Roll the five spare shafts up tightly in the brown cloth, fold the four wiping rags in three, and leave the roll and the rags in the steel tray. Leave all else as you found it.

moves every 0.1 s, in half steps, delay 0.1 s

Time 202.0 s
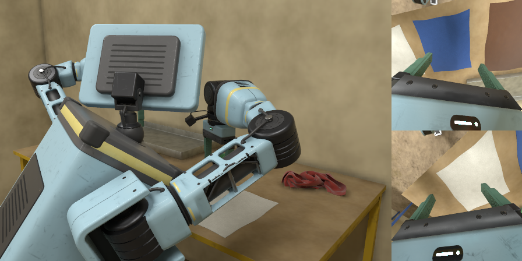C515 R515596509500600500455500589110e540553436 L443584592499600500456500590110e371542570

hold
R500496500e504508503 L500496500
R500484500e505510507 L498484500e499500510
R498470500e505504509 L498470500e496494516
R498458500500500498500e503496510 L500458500500500498500e498482516
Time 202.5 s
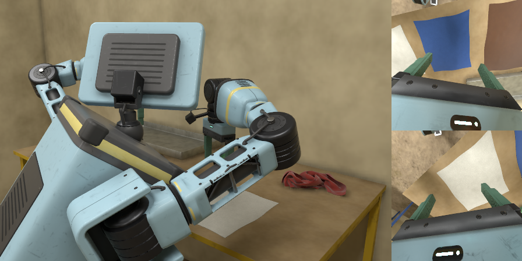C515 R515593509499600500455500590110e540555437 L442582592499600500456499590110e370542571

R500448500e498488512 L500448498e500470512
R500446500e497480510 L500446500e503466510
R500450500e495476507 L500450500e501464508
R500456500e495476505 L500458500e501466506
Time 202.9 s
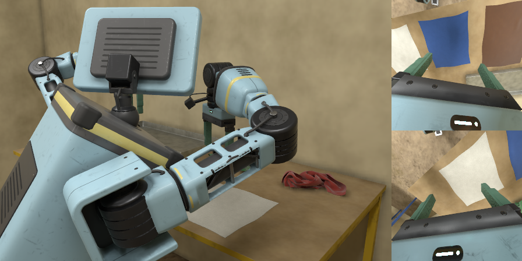C515 R514582509500600500455500589110e540552439 L442570592500600500456500590110e370536573

R500458500e495476505 L500460500e501466506
R500458500e495474505 L500458500e501466506
R500460500e495472503 L500458500e499464506
R500458500e495472503 L500458500e499464506
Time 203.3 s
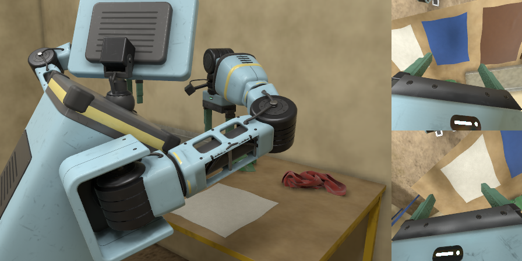C515 R514572509500600500455500589110e539546440 L442561592500600501456499590110e370529575

R500458500e493474505 L500458500e501464506
R500462500e493480507 L500460500e501466506
R502472502e495486505 L502472500e501470508
R502486502e497498506 L502486500500500502500e503482510
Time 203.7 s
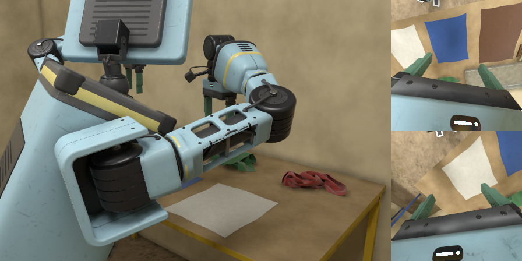C515 R515564509500600500455500589110e538541441 L442552592500600501456499590110e371521576

R502498500500500502500e499510506 L502498500
hold
R500498500
hold
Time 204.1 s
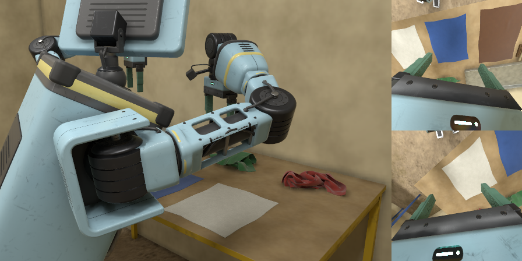C515 R515563509499600500455500589110e538542442 L443552592499600500456499590110e371519577

hold
hold
B500502501
B499504501
B499507502
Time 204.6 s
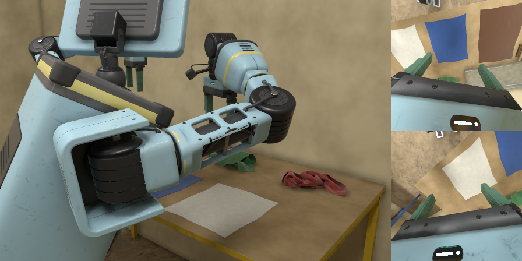C515 R515563509499600500455500589110e537542443 L443552592499600500456499590110e371519578

B498509503
B498511504
B497513504
B497515505
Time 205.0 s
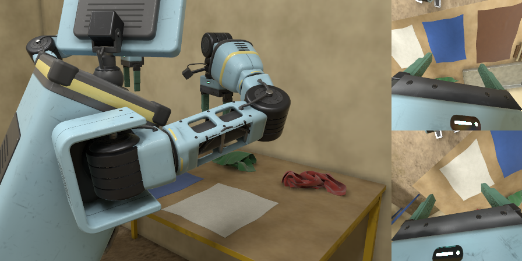C515 R512563513499600500454500589110e535542447 L439552595499600500455499589110e367519580

B497517506
B497519507
L500500502 B496521507
B495523507
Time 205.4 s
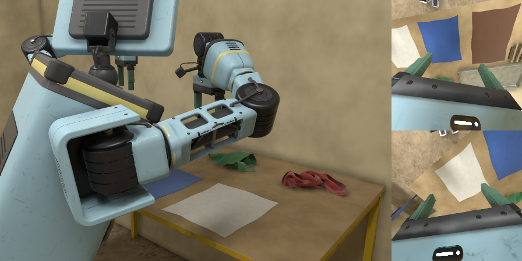C515 R506563520499600500453500588110e531542454 L432552601499600500453499588110e361519585

R498500500 B495524508
B495526509
B495528510
B494530510
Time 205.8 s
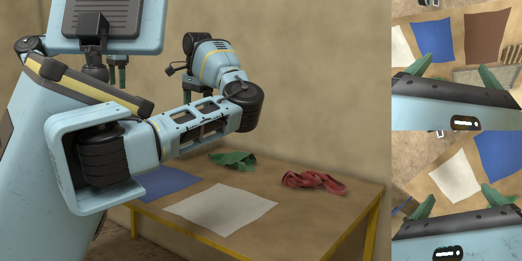C515 R498563530499600500451500587110e524542465 L422552610499600500451499587110e351519592

B494531510
B493532511
B493534512
B493535512
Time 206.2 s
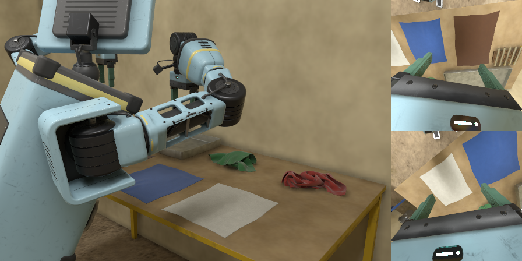C515 R486563545499600500448500585110e513542483 L407552622499600500448499586110e335519602

B493536512
B493537512
B493538513
B492539513
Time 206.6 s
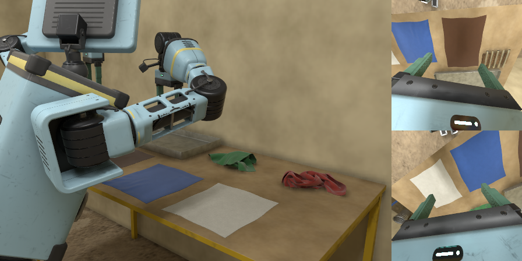C515 R473563560499600500445500583110e502542499 L391552634499600500445499584110e319519612

B492539513
B492540514
B492540514
B492541514
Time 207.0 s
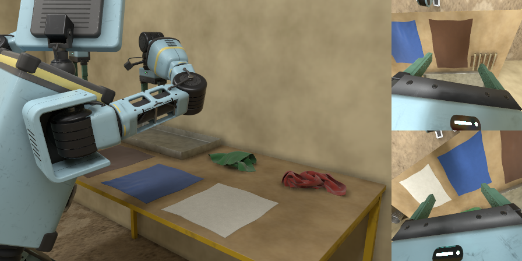C515 R459563574499600500442500581110e492542512 L375552644499600500442499582110e306519619

B492541513
B492541514
B492541514
B492541514
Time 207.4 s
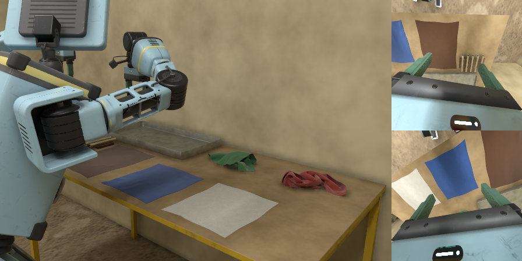C515 R443563590499600499438500579110e479542529 L356552657499600500439499579110e289519628

B492540513
B492539513
B492539513
B492539513
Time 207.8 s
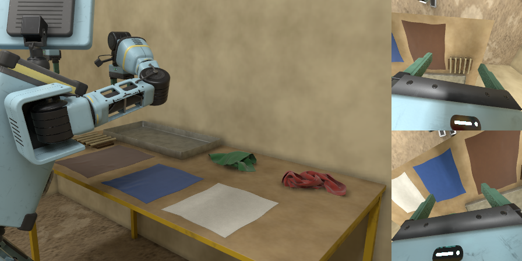C515 R426563604499600499435500576110e464542545 L337552668499600500436499577110e270519636

B492538513
B492537513
B493536513
B493535512
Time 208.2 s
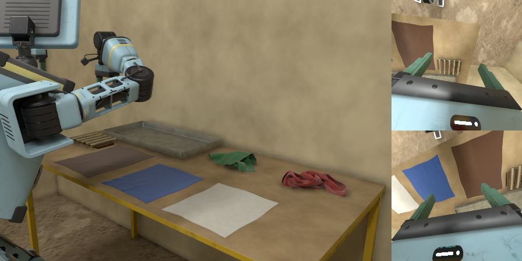C515 R410563617499600499432500574110e450542560 L318552677499600500433499574110e253519643

B493534511
B494533511
B494531511
B494530510
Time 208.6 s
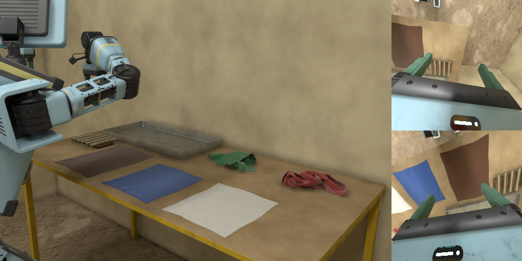C515 R395563629500600499430500571110e437542573 L301552685499600500430499572110e237519649

B494528509
B495527509
B495525509
B496523508
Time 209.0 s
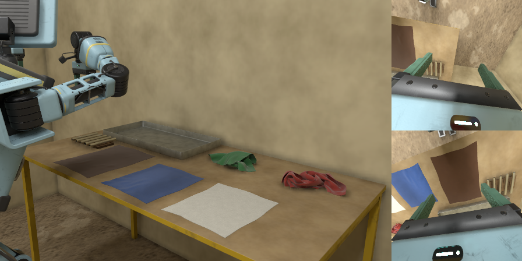C515 R382563638500600499428500569110e426542583 L286552691499600500428499569110e224519654

B496521507
B496519506
B497517506
B497515505
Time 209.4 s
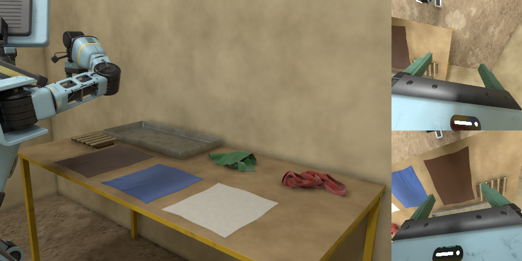C515 R372563644500600499426500567110e417542590 L275552696499600500427499568110e214519657

B498513504
B498511504
B498509503
B498507502
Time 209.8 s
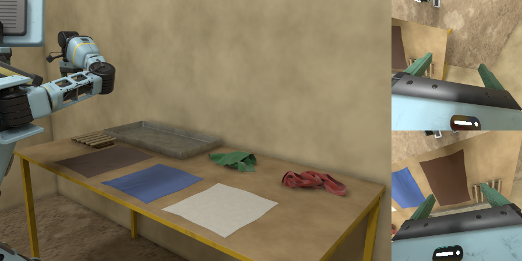C515 R366563648500600499425500566110e412542595 L268552699499600500426499567110e207519658

B499505501
hold
hold
hold
